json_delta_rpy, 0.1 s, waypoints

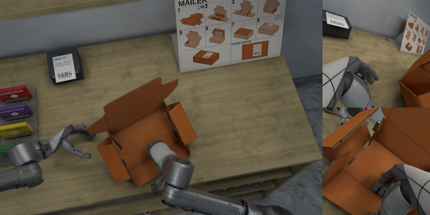R 514 -122 22, 1 0 -100, 95 32 1, 46, tips 14 21 134, 25 83 136, 6 83 136, -12 82 131. L 617 101 60, -32 -79 -52, -95 25 21, 71, tips 12 -8 134, 25 -95 136, 6 -95 135, -12 -95 131. Base. Camera 162 -68 1298, 40 -8 -91, -20 -98 0

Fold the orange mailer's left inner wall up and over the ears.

{"right": {"position": {"x": 5.2, "y": 1.6, "z": 20.0}, "rotation": {"roll": -0.3, "pitch": 0.3, "yaw": 0.5}, "grip": 0.44, "thumb": {"thumb_x": 0.1, "thumb_y": -0.2, "thumb_z": 0.1}, "index": {"index_x": -0.3, "index_y": -1.5, "index_z": 0.3}, "middle": {"middle_x": 0.5, "middle_y": -1.2, "middle_z": -0.1}}, "left": {"position": {"x": -1.0, "y": 0.2, "z": 0.6}, "rotation": {"roll": -0.9, "pitch": 0.0, "yaw": 0.3}, "thumb": {"thumb_x": 0.0, "thumb_y": 1.1, "thumb_z": 0.0}, "index": {"index_x": 0.0, "index_y": -0.7, "index_z": 0.0}, "middle": {"middle_x": 0.0, "middle_y": -0.4, "middle_z": 0.0}, "ring": {"ring_x": 0.0, "ring_y": 0.4, "ring_z": 0.0}}, "base": {"forward": -0.1, "left": 0.4, "turn_left": 0.0}}
